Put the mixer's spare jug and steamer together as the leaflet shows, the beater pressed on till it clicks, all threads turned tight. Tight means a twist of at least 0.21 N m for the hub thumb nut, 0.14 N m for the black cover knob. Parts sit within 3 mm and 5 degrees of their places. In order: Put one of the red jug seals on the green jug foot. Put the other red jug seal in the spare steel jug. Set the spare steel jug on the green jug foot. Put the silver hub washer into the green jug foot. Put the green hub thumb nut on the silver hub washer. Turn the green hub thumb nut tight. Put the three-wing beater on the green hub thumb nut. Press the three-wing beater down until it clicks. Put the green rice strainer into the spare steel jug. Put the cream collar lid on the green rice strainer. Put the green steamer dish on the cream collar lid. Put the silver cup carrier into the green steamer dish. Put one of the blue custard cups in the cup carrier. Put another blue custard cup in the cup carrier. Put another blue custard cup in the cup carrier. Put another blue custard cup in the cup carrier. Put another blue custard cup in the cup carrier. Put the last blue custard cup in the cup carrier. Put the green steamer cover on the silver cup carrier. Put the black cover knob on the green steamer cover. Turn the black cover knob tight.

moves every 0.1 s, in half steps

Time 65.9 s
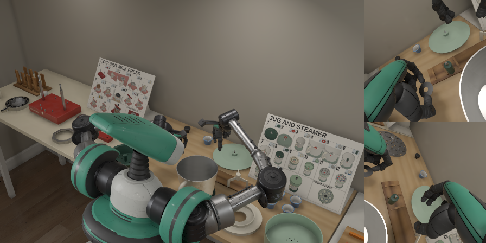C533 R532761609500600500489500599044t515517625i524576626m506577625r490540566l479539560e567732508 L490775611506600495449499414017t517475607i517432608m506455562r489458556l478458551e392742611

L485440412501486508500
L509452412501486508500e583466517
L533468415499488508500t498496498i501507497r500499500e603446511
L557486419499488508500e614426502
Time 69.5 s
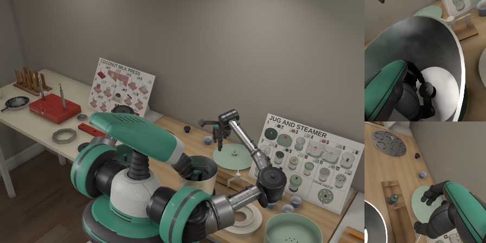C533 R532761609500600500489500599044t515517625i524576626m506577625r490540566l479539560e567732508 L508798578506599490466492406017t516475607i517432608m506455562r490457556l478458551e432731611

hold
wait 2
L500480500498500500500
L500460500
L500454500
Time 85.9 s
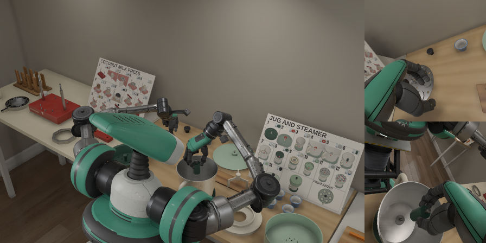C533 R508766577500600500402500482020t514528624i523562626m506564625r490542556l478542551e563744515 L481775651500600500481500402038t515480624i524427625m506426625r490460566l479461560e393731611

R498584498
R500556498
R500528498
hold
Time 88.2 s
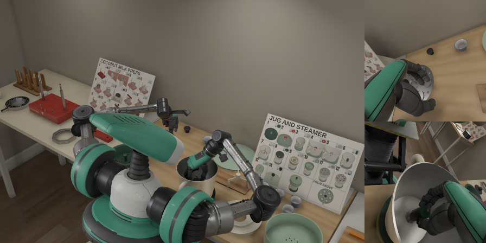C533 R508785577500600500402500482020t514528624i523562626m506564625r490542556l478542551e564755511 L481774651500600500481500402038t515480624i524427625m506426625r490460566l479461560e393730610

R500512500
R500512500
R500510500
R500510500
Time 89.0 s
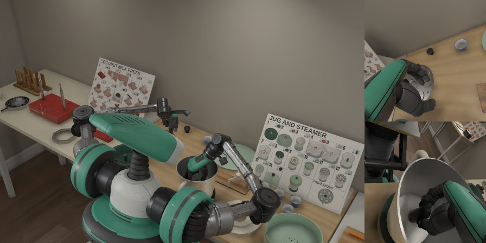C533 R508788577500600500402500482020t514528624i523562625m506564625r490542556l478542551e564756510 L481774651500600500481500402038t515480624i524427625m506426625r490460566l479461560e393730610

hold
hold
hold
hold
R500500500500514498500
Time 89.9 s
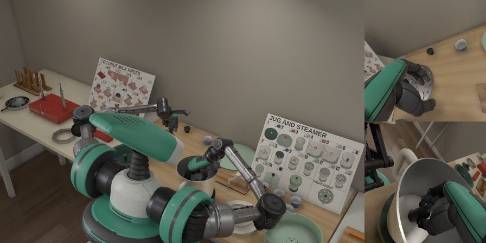C533 R508788577501600500403501524020t514528624i524562625m506564625r490542556l478542551e568757501 L481774651500600500481500402038t515480624i524427625m506426625r490460566l479461560e393730610

R500502502500610500500
R500502502500612500500
R500500500502612500500
R500502500502612498500
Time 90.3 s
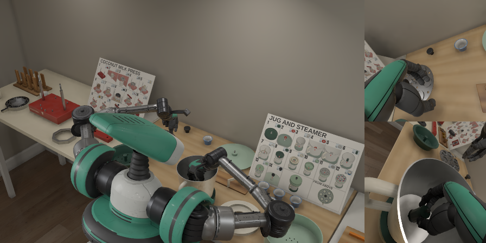C533 R508788577500600499449501586020t514528624i524562625m506564625r490542556l478542551e572754491 L481774651500600500481500402038t515480624i524427625m506426625r490460566l479461560e393730610

R500502500500610498500t503520494m500490496r500501500
R500502502500610500500
R502502502500612500500e472504579
R502502500498612498500
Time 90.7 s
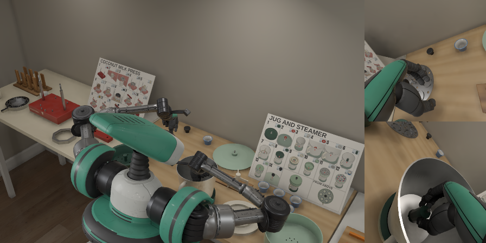C533 R508788577499600500524500597020t514528624i524562625m506564625r490543556l478542551e569755500 L481774651500600500481500402038t515480624i524427625m506426625r490460566l479461560e393730610

R500502500498612498500e453480604
R500502500498612498500e451446603
R502502500496612498500e450406595
R502502500496612498500e441384584
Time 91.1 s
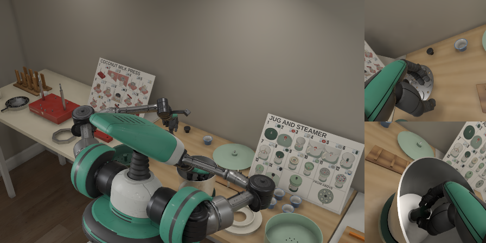C533 R508788578499600501586501551020t514528624i524562625m506563625r490543556l478542551e560745520 L481775651499600500481500402038t515480624i524427625m506426625r490460566l479461560e393730610

R504502498496614498500e437386568
R504500498498614498500e436410554
R504500498498608498500t503516496i499492498m500493497e443440540
R504500498496580500500t501505499i500497499m500498499e459462526
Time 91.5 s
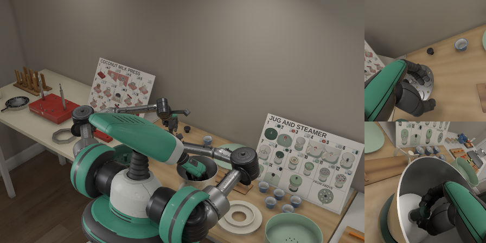C533 R508788577500600501597500475020t514527624i524562625m506563625r490543556l478542551e548726531 L481774651500600500481500402038t515480624i524427625m506426625r490460566l479461560e393730610

R502500498498550500500t500499500i500501500m500501500e474472513
R498502498498532500500i500502500m500501500e467440507
R500502498498530500500t501499500i500503500m500502500e438390501 Le500502500
R504498500498530500500t500499500i500503500m500503500e430388495
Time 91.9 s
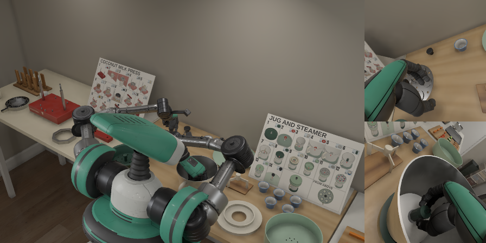C533 R508789577500600500585500448025t514525625i524564625m506565625r490543556l478542551e539714533 L482775651499600500481499402038t515480624i524427625m506426625r490460566l479461560e393731611

R504492500500530500500t501496500i500507500m500506500r500499501l500499501e434418495
R500498498500530502500r500499502e442446498
R502498500500500502500r500498506l501498505
R502498500500446502500t501500500r500499504l501499503e523500488
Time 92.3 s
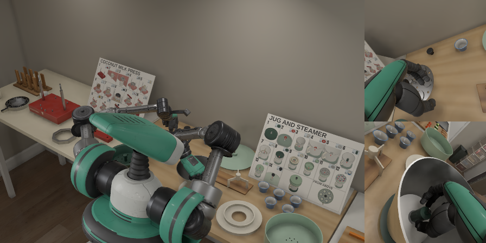C533 R509788577500600500577500436035t515521625i524570625m506571625r490541559l478540553e528700532 L481774651500600500481500402038t515480624i524427625m506426625r490460566l479461560e393731610

R498500500500404500500t500501500i500501500r500497504l501499506e550510479
R498498500500390500500t500501500r500498503
R498496500500388500500r500499503l500499504
R496496500500386500500e560492450
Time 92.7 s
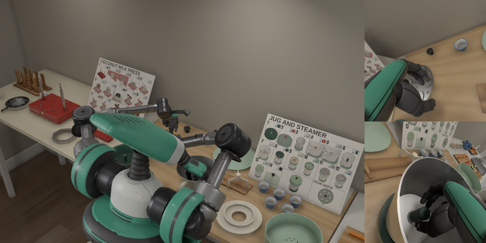C533 R509788577500600499600500503035t515522625i524571625m506571625r490539564l479539559e538700526 L481774651500600500481500402038t515480624i524427625m506426625r490460566l479461560e393731611

R496498500502388500500r500501501
R498500498502388502500r500501501
R498500498500388502500e571502421
R498500498500388502500r500501501
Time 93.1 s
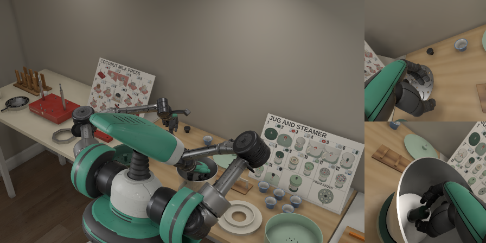C533 R508788577500600499567501574035t515522625i524571625m506571625r490540565l478539560e552700513 L481774651500600500481500402038t515480624i524427625m506426625r490460566l479461560e393731611

R498500498502388502500e564516412
R498500498502388502500
R500498498502398502500
R502500500502416502500e523512454
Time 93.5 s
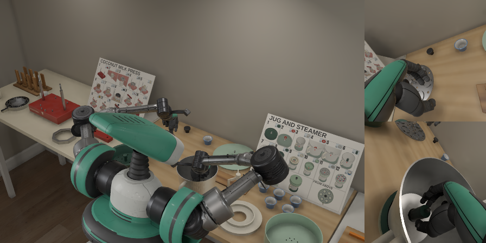C533 R508788577501600499496501600035t515522625i524571625m506571625r490540566l478539560e563704497 L481774651500600500481500402038t515480624i524427625m506426625r490460566l479461560e393730610

R502498502502428502500
R502498504502432502500e524536480
R500498502502432502500e540578486
R502500500500432502500e545606495
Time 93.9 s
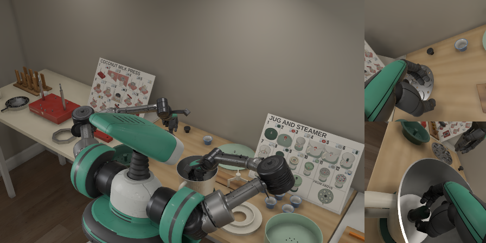C533 R508788577501600500448501585035t515522625i524571625m506571625r490541566l478539560e568711493 L481774651500600500481500402038t515480624i524427625m506426625r490460566l479461560e393731611

R502500500500428502500e534612504
R502502500500416500500
R502502498500402500500
R500502500500392500500
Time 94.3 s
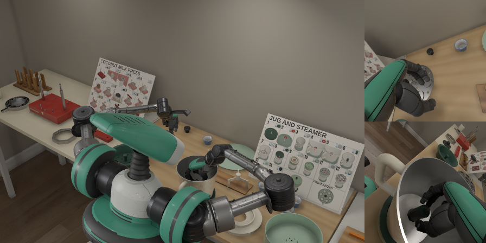C533 R508788577501600500409501542035t515522625i524571625m506571625r490541566l478539560e572730497 L481774651500600500481500402038t515480624i524427625m506426625r490460566l479461560e393731611

R498500500500388502500
R498500500500388500500e461522588
R500500500500388500500t500503500i500498500m500498500
R500500500500386498500t500506500i500495500m500496500e442502590
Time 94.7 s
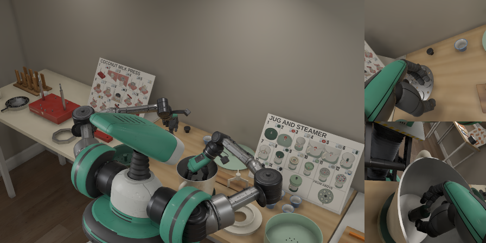C533 R508788577499600501406500465033t515523625i524571625m506571625r490541566l478539560e565736514 L482774651500600500481500402038t515480624i524427625m506426625r490460566l479461560e393731611

R500502500498392498500t500506500m500496500
R500500500498428498500t500505500i500495500m500496500
R500500500498468496500t500500499i500495500m500496500
Rt500500499i500495500m500496500
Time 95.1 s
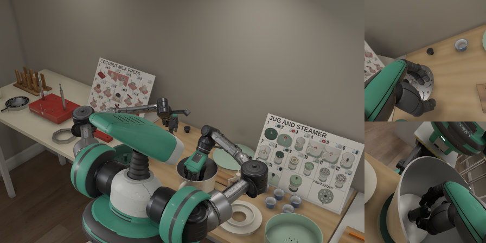C533 R508788577499600500437499422024t515526625i524565626m506566625r490541566l478539560e556737524 L481775651500600500481500402038t515480624i524427625m506426625r490460566l479461560e393731611

Rt500502500i500499500m500501500
R500500500500506498500t500510498i499498499m500498499r500500499l501500499
R500500502500540500500t501517496i499494498m500494498r500500497l501500497e521494476
R500500500500582500500t502522493i498491497m499491496
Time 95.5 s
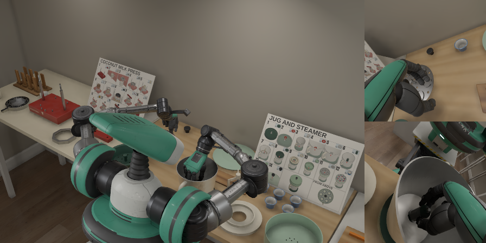C533 R508788577500600500430500429022t515528624i524564625m507565625r490541565l479539558e558736523 L481775651500600500481500402038t515480624i524427625m506426625r490460566l479461560e393731610

R500500500500606500500t502520494i498490497r500500497l501500497e557494421
R500500500502612500500m500490496r499500497l501501497
R500498500502612500500m500491497e548484409
R500498500500612500500r500500497l500500498
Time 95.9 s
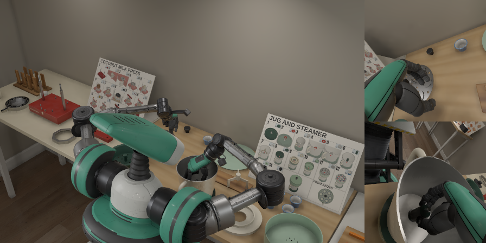C533 R508788577501600500400501498021t515529624i524564625m506565625r490540561l479540555e568735507 L481774651500600500481500402038t515480624i524427625m506426625r490460566l479461560e393731611

R500500502500610500500l500500498e526466422
R500498502502608500500r500501497l500500498e513444437
R500498502502596500500e503432452
R500498500502584502500
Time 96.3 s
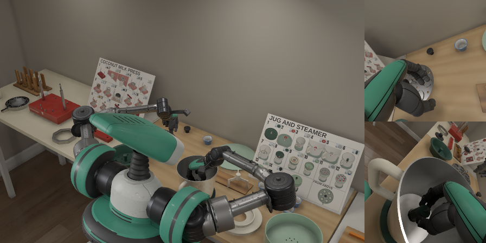C533 R508788577501600500426501567020t516529624i524564625m506564625r490541558l479540552e572724493 L481774651500600500481500402038t515480624i524427625m506426625r490460566l479461560e393731610

R500498500500578502500t501520494r500501499l500501499
R500500500500576500500e492472501
R500500500498578498500e501510512 Le498500500
R500498500500582498500r499501499l500501499e501530524
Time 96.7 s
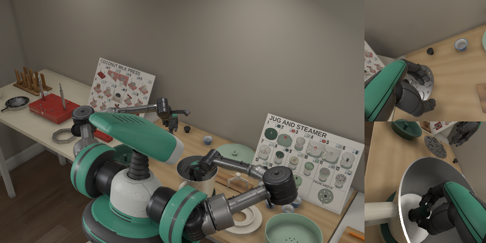C533 R508788577500600499472501596020t515529624i524564625m506565625r490542557l478540551e571719493 L481774651500600500481500402038t515480624i524427625m506426625r490460566l479461560e393730610

R502500502500594500500
R502500502500606500500e472488573
R502500500500612498500
R504500500498614498500e445486601
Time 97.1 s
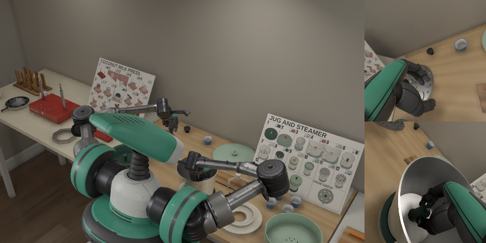C533 R508788577500600500542500591020t516529624i524564625m506564625r490543556l478541551e566720506 L481775651500600500481500402038t515480624i524427625m506426625r490460566l479461560e393730610

R504500500498614498500e435480598
R504498500498614498500
R504500500498612498500e432488577
R504500498498612500500e435490564
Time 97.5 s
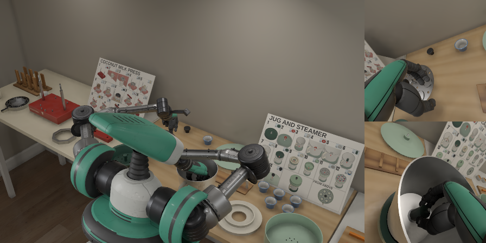C533 R508788577500600500594500533020t516528625i524563625m506564625r490543556l478541551e553718523 L481774651500600500481500402038t515480624i524427625m506426625r490460566l479461560e393730610

R504500498498614498500e434472551
R504500498498612498500t500516496i499493498m500494498e430458537
R504498496498602500500t500505499i500498499m500498499e435456527
R502500496498588500500t501500500i500501500m500501500e424436514
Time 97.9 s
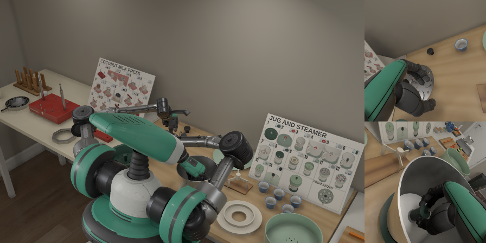C533 R508788577501600500591499459021t515527625i524563625m506564625r490543556l478541551e539711532 L481775651500600500481500402038t515480624i524427625m506426625r490460566l479461560e393730611

R504498498500560502500t501499500i500502500e413420503
R504498500500492502500i500503500m500503500e469456491
R502498500500426502500t501500499i500503500m500503500e526492481
R502502500500392502500t500497499i500506500m500506500r500499501l500499501
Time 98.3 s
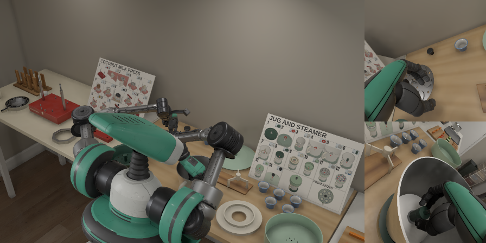C533 R509788577501600499591499458027t516524625i524566625m506566625r490543556l478541551e532702531 L481774651500600500481500402038t515480624i524427625m506426625r490460566l479461560e393730610

R500500500502386502500r501497503l501498503
R498498500500386502500i500504500r500498506l501499505e557490452
R496498498500386502500l501499503
R498500498500386502500t499501500r500500503l500500502
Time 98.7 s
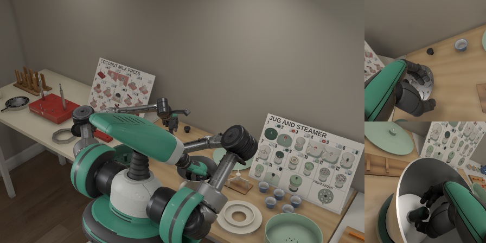C533 R509788577501600500593499536035t515521624i524571625m506571625r490540561l479540555e543699521 L481774651500600500481500402038t515480624i524427625m506426625r490460566l479461560e393730610

R498500498500386502500r500500502l500500502
R496500500500386502500t500501500r500500502l500500502e569508417
R496500498500386502500r500500502
R496500498500386502500r500500502l500500502e557518414
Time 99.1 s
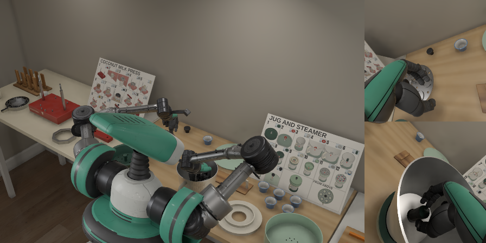C533 R508788577501600499539500592034t515522624i524571625m506571625r490540564l478539557e557701506 L481774651500600500481500402038t515480624i524427625m506426625r490460566l479461560e393730610

R498500498502392502500r500500502
R500498500502408504500e528512447
R500496500502424504500l501500501
R500496502502432502500e518520480
